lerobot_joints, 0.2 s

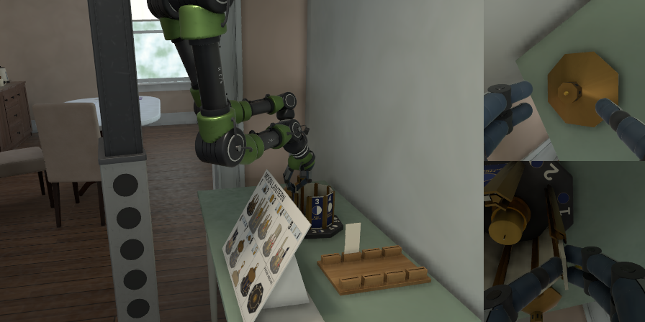R joints -38 2 89 -17 -56 -116, 453 91 154, -4 37 -93, -97 20 12, 0, tips 0 -8 145, 12 6 146, -12 7 146. L joints 19 15 78 18 -100 22, 598 363 179, 48 13 -87, -60 -68 -43, 59, tips 0 39 145, 12 -38 146, -12 -38 146. Torso joints 816. Base. Camera -138 -1228 682, 28 92 -29, 95 -30 -2
{"right_j1.pos": -38.0, "right_j2.pos": 2.0, "right_j3.pos": 88.7, "right_j4.pos": -17.2, "right_j5.pos": -56.3, "right_j6.pos": -116.3, "right_grip.pos": 0, "right_thumb_x.pos": 0.0, "right_thumb_y.pos": -8.4, "right_thumb_z.pos": 144.6, "right_index_x.pos": 11.5, "right_index_y.pos": 6.0, "right_index_z.pos": 146.2, "right_middle_x.pos": -11.5, "right_middle_y.pos": 6.6, "right_middle_z.pos": 146.2, "left_j1.pos": 19.5, "left_j2.pos": 15.1, "left_j3.pos": 77.7, "left_j4.pos": 18.3, "left_j5.pos": -99.9, "left_j6.pos": 22.4, "left_grip.pos": 47, "left_thumb_x.pos": 0.0, "left_thumb_y.pos": 38.5, "left_thumb_z.pos": 145.1, "left_index_x.pos": 11.5, "left_index_y.pos": -37.9, "left_index_z.pos": 146.5, "left_middle_x.pos": -11.5, "left_middle_y.pos": -37.9, "left_middle_z.pos": 146.5, "t1.pos": 815.8, "forward.pos": 0.0, "left.pos": 0.0, "turn_left.pos": 0.0}

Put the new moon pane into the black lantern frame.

{"right_j1.pos": -38.0, "right_j2.pos": 2.3, "right_j3.pos": 84.8, "right_j4.pos": -18.3, "right_j5.pos": -52.7, "right_j6.pos": -114.9, "right_grip.pos": 0, "right_thumb_x.pos": 0.0, "right_thumb_y.pos": 5.2, "right_thumb_z.pos": 137.8, "right_index_x.pos": 11.5, "right_index_y.pos": -5.1, "right_index_z.pos": 141.0, "right_middle_x.pos": -11.5, "right_middle_y.pos": -3.6, "right_middle_z.pos": 141.9, "left_j1.pos": 19.4, "left_j2.pos": 15.1, "left_j3.pos": 77.7, "left_j4.pos": 18.3, "left_j5.pos": -99.9, "left_j6.pos": 22.4, "left_grip.pos": 47, "left_thumb_x.pos": 0.0, "left_thumb_y.pos": 38.8, "left_thumb_z.pos": 145.2, "left_index_x.pos": 11.5, "left_index_y.pos": -38.4, "left_index_z.pos": 146.5, "left_middle_x.pos": -11.5, "left_middle_y.pos": -38.4, "left_middle_z.pos": 146.5, "t1.pos": 815.8, "forward.pos": 0.1, "left.pos": -0.2, "turn_left.pos": 0.0}
